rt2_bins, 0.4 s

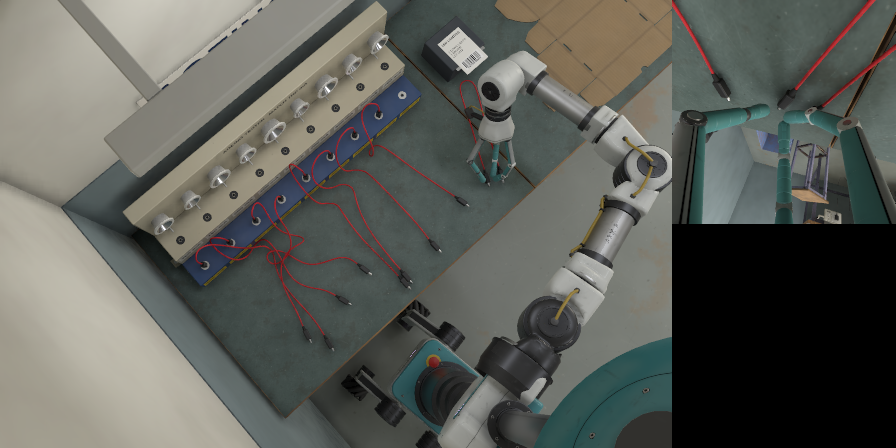R 330 -497 37, -44 30 -85, -56 -83 0, 14, tips 0 -26 200, 6 3 199, -6 4 200. Base. Camera 381 68 1525, 12 -13 -98, -76 -64 0

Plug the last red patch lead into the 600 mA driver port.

0 128 128 127 128 128 128 236 128 128 128 128 128 128 128 128 128 128 128 128
